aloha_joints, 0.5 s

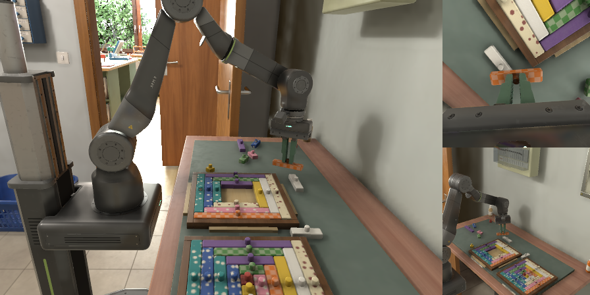R joints -9 34 81 -2 64 -49, 574 6 93, 2 -3 -100, -85 52 -4, 10. Torso joints 501. Base. Camera 326 -776 427, 5 93 -36, 100 -4 4
[-0.154, 0.587, 1.419, -0.041, 1.118, -0.848, 0.09, 0.501, 0.000, 0.000, 0.000]

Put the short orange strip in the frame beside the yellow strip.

[-0.090, 0.492, 1.575, -0.075, 1.059, -0.516, 0.07, 0.501, 0.000, 0.000, 0.000]
